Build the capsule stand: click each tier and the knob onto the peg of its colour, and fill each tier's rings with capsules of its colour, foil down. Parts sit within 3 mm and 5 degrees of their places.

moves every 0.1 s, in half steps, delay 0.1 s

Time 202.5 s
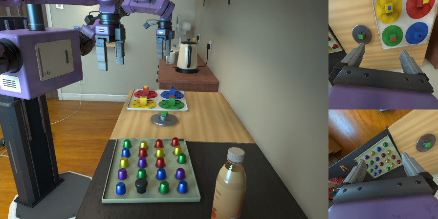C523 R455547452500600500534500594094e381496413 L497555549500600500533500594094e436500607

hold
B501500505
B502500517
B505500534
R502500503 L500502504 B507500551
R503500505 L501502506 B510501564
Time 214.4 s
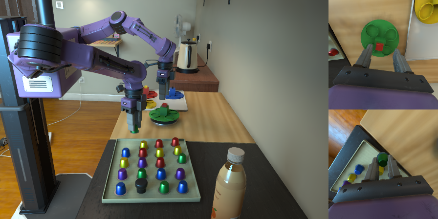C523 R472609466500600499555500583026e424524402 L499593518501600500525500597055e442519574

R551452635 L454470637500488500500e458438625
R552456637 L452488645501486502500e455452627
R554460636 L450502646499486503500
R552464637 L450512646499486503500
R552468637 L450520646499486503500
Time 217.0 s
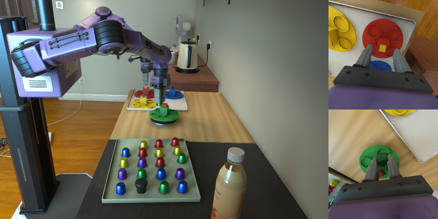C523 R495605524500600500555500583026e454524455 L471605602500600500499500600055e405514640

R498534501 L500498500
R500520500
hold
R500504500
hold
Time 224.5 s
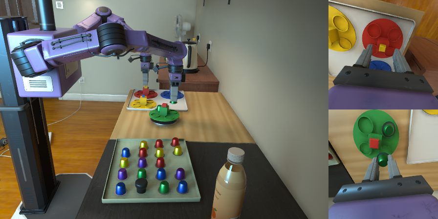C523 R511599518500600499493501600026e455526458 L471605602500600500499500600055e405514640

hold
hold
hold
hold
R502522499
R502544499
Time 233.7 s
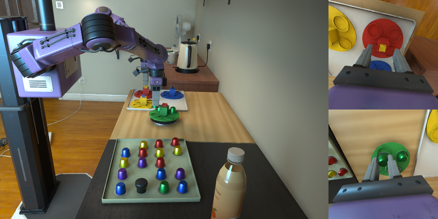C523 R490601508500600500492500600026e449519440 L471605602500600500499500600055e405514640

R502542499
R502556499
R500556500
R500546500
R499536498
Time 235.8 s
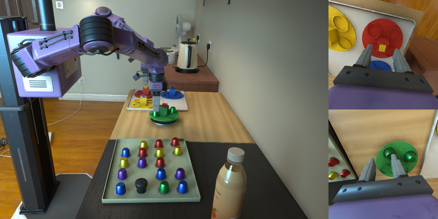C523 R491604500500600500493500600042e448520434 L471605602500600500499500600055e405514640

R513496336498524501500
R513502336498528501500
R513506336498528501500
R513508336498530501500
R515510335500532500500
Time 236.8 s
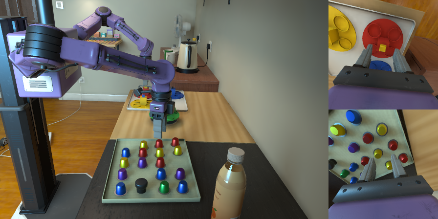C523 R497604440500600501528499596042e425525402 L471605602500600500499500600055e405514640

R515520335498530501500
R514522337498530501500
R514526340498528501500
R513526355497526499500
R510528377497520499500
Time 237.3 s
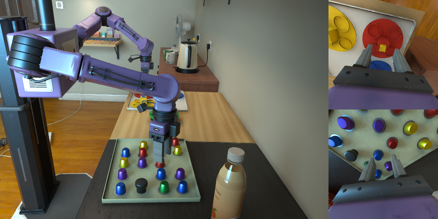C523 R500608410500600501547499588042e420530397 L471605602500600500499500600055e405514640

R506524413497514499500
R504516449
hold
hold
hold
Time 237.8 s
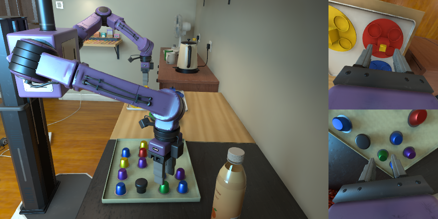C523 R501612393500600500555500584042e421532397 L471605602500600500499500600055e405514640

hold
R500516500
R500532500
R500544500
R500544500
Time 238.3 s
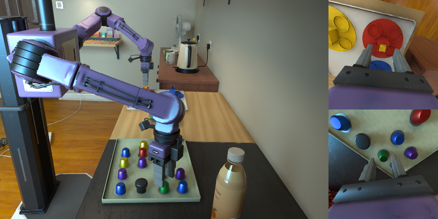C523 R501614393500600500555500584042e421533397 L471605602500600500499500600055e405514640

R500532500
hold
hold
hold
hold
R498500501502500499482
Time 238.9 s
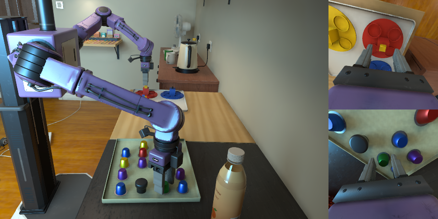C523 R501619393500600500555500584042e423535398 L471605602500600500499500600055e405514640

hold
hold
R500500500
R502486503
R502460508
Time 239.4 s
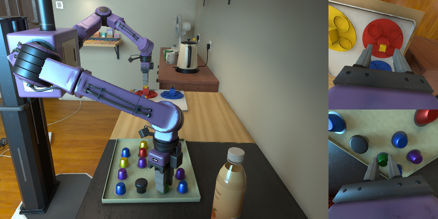C523 R501619393500600500555500584026e422535398 L471605602500600500499500600055e405514640

R502436531
R501420564
R502422601
R504432628
R508446645
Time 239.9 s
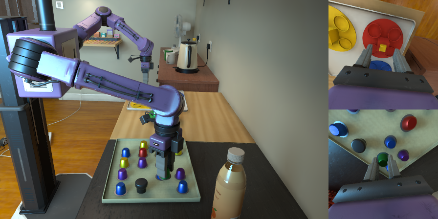C523 R502609400501600500555499584026e421531397 L471605602500600500499500600055e405514640

R507458652
R508468656
R506474657
R504480658
R505482660
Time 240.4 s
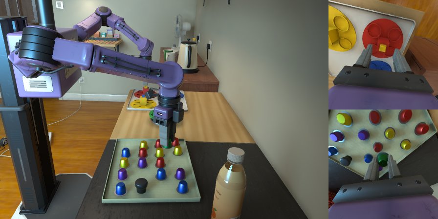C523 R503601428500600500555500583026e426525402 L471605602500600500499500600055e405514640

R505486660
R505490660
R507492659
R506496662501502502500
R508498661
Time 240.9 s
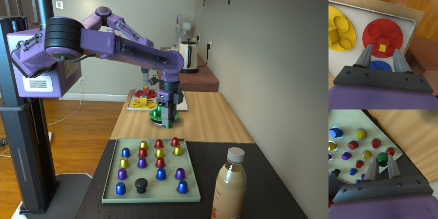C523 R504598457500600500555500583026e436520414 L471605602500600500499500600055e405514640

R506500662
R507504659502500499500
R506506657
R505512641
R505516618
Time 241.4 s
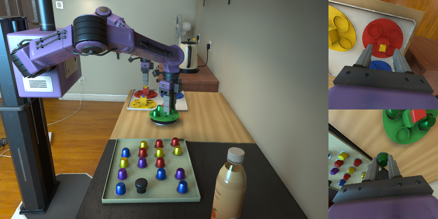C523 R505598487500600500556501583026e447520432 L471605602500600500499500600055e405514640

R504516584
R501512548
hold
hold
R501500502
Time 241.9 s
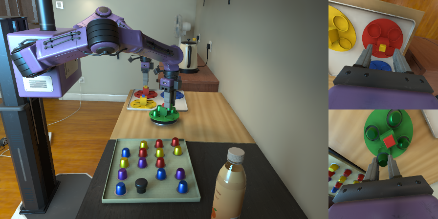C523 R506601503500600500556500583026e452522443 L471605602500600500499500600055e405514640

hold
hold
R502522499 L502530499
R502544499 L502560499
R502558499 L502582499e534528494
R502558499 L502582499e534528494
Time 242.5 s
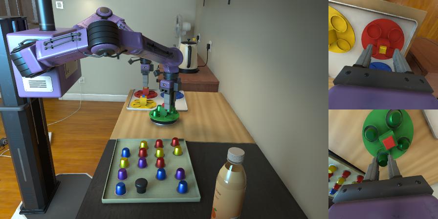C523 R506604503500600500556500583026e452523444 L472609602500600500499500600055e407515639

R500546500 L501560497e524524497
R497534499 L499534498500500500500
R497520499
hold
hold
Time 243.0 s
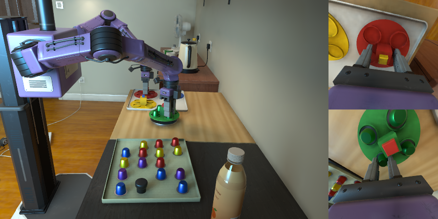C523 R506612503500600500556500583026e454527444 L472619602500600500499500600055e411519639

hold
R502502499500500500516 L500500500500500500470
hold
hold
R500500500
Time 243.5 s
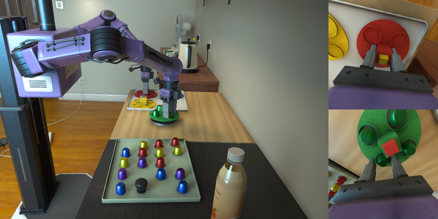C523 R506612503500600500556500583042e454528444 L472619602500600500499500600037e411519639

R500494500 L501496497
R500474500 L506476487
R500450493 L513450471
R503438463 L526428442500504500500
R506440424 L537416415500510500500e534460452
R512462388 L548418390500514500500e551462434
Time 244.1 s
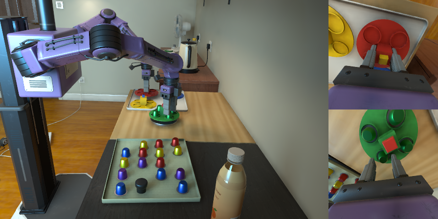C523 R506607502500600500556500583042e453525443 L473614599500600500499500600037e412516637

R516486364 L556424371500518500500e561468424
R516510355 L558434363500520500500
R516522353 L560442359500522500500
R514534356 L561448356498522501500
R514538363 L562452355497520499500e566498395
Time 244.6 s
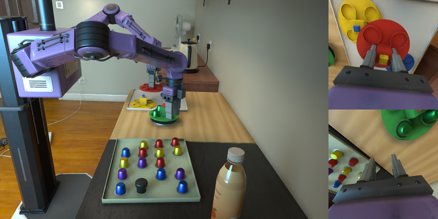C523 R509604479500600501556499583042e447523428 L483600577500600501510499599037e423509622

R511542386 L561460356497520499500e563508395
R509540413 L559468362499520498500e558518395
R506530448 L552480380499518498500
L540492404499514498500
R501508490 L526500438
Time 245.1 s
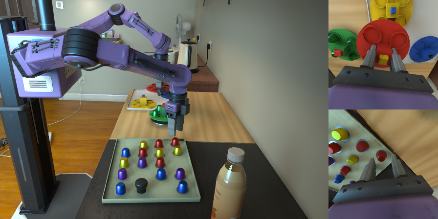C523 R511611459500600501556499583042e443527419 L495592551499600501523500597037e435510602

hold
hold
hold
hold
hold
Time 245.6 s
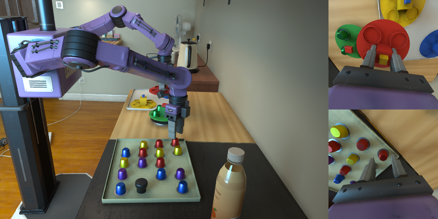C523 R511612457500600500556500583042e443528419 L498593543500600500527500596037e438512596

R500516500 L501500478
R500532500 L502500452
R500544500 L504500418
R500544500 L508500393500502500500e520522416
R500532500 L510500377e519530403
R498518501 L509502375e516536399
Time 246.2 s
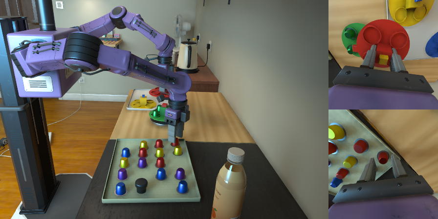C523 R512617457500600500556500583042e444530419 L499593534500600500527500596037e440513588

L505510392e512538411
L503518416
L501524448
L502528473
L501528490
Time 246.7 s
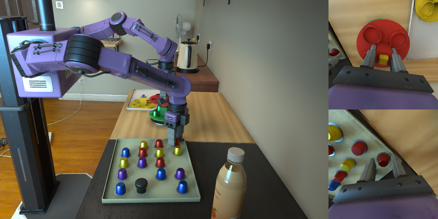C523 R511620457500600500556500583042e444531420 L500595515500600500527500596037e442520572

L499528498
L500524500
L500522500
L500516500
hold
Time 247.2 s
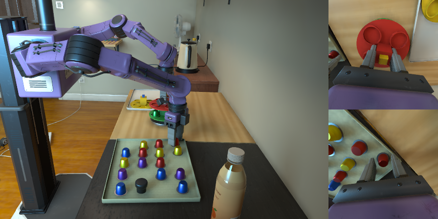C523 R511619458500600500556500583042e444531420 L500600513500600500527500596037e443523571

hold
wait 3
L500510500
L500518500
L500524500
L500528500
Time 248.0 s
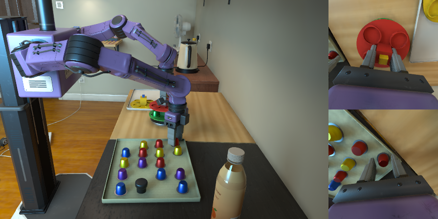C523 R511619458500600500556500583042e444531420 L500601513500600500527500596037e443523570

hold
hold
L500518500
L500506500
L500500500
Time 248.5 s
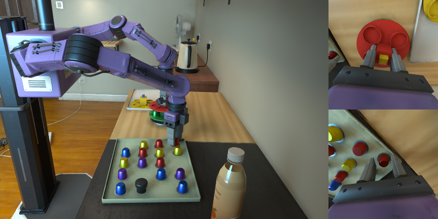C523 R511619458500600500556500583042e444531420 L500601513500600500527500596037e443524570

L500498500
L500496500
hold
hold
hold
R500500500500498500482 L500496500500500500518
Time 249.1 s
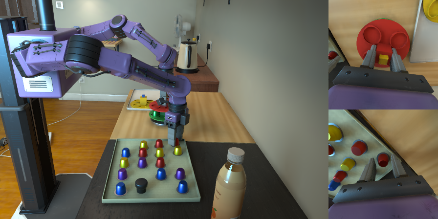C523 R511619458500600500556500583042e444531420 L500601513500600500527500596037e443523571

hold
hold
hold
R498488508 L500488500
R495464522 L500462500
R488436547 L498428504500498500500
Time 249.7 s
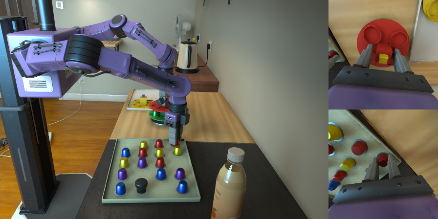C523 R511619458500600500555500584026e444531420 L500601513500600500527500596055e443523571

R481412574 L495396510500494500500e488456514
R474400597 L481394530500490500500
R468398615 L463414562500488500500
R467400625498500501500 L444452594501486502500
R466406630 L431492614501484502500
